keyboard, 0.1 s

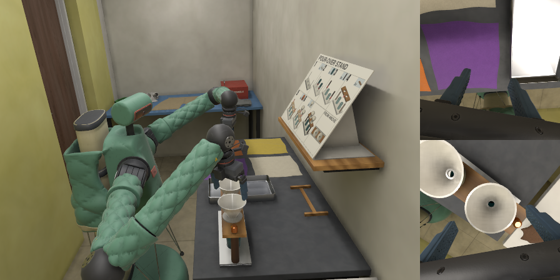R 38 552 894, 12 98 13, 75 0 -66, 110. L 71 584 1444, 0 100 0, -28 0 -96, 61. Base. Camera 1626, -2 38 93, 100 6 0

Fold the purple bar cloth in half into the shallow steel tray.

R> r2
